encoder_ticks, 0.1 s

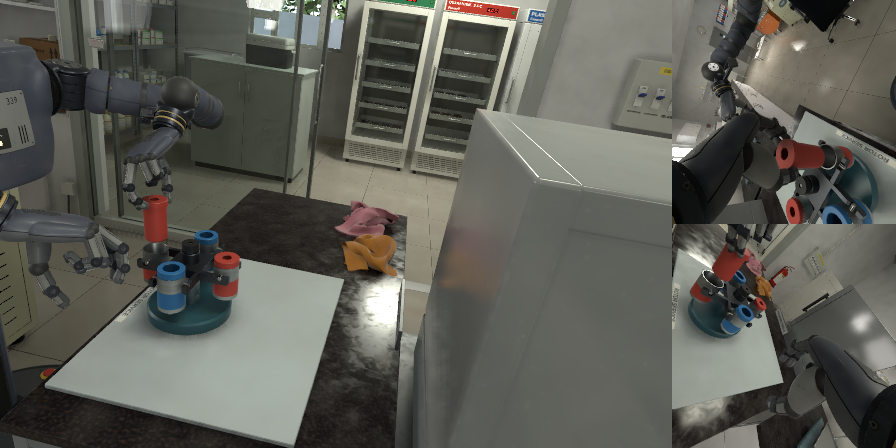R joints 51 74 -44 115 90 -49 -25, 525 -270 228, 34 5 -94, 53 81 24, 57, tips 15 11 124, 23 82 125, 6 82 125, -10 40 66, -22 39 59. L joints 79 36 -69 114 95 -63 -41, 451 -5 249, 33 -16 -93, 33 94 -4, 40, tips 14 -19 124, 24 -74 125, 6 -74 125, -10 -43 56, -22 -42 51. Torso joints 685. Camera 935 -724 599, -16 90 -40, 97 23 13
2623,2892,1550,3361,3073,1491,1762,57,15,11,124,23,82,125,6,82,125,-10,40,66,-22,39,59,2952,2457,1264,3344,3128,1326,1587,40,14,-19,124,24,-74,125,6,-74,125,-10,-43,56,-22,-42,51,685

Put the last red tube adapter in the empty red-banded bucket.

2622,2894,1551,3362,3073,1492,1761,56,15,11,124,23,82,125,6,82,125,-10,40,66,-21,39,59,2934,2458,1257,3350,3116,1337,1574,25,19,-62,107,21,-51,119,5,-52,117,-11,-42,56,-22,-42,51,686
